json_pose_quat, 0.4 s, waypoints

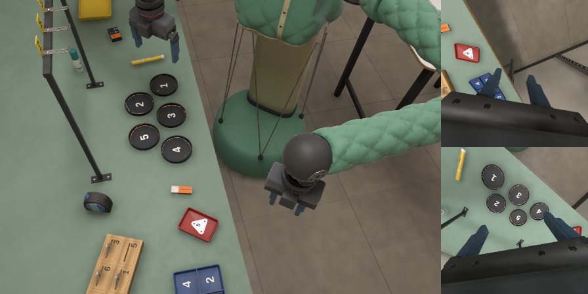R 621 -162 1138, 0 0 -100, 0 100 0, 110. L 848 332 1087, 0 0 -100, -6 100 0, 50. Camera 1231 340 1853, -49 -23 -84, -48 88 4
{"right": {"position": [0.621, -0.162, 1.138], "rotation": [0.002, 0.000, -1.000, 0.001], "gripper": 0.110}, "left": {"position": [0.848, 0.332, 1.087], "rotation": [0.002, 0.031, -1.000, -0.001], "gripper": 0.050}}

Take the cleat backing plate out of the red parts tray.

{"right": {"position": [0.621, -0.163, 1.139], "rotation": [0.001, 0.000, -1.000, 0.001]}, "left": {"position": [0.886, 0.213, 0.981], "rotation": [0.001, 0.080, -0.997, -0.002]}}
